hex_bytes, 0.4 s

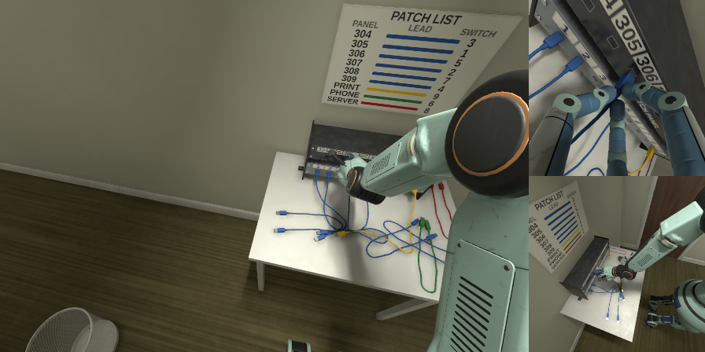R 284 590 502, 18 63 75, 93 -37 8, 9, tips 0 -10 147, 13 8 146, -10 6 147. Base. Camera 758, 0 78 62, 100 0 0

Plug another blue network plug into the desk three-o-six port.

84A81382D800800800F598007FE7F4800800800800800800800800800
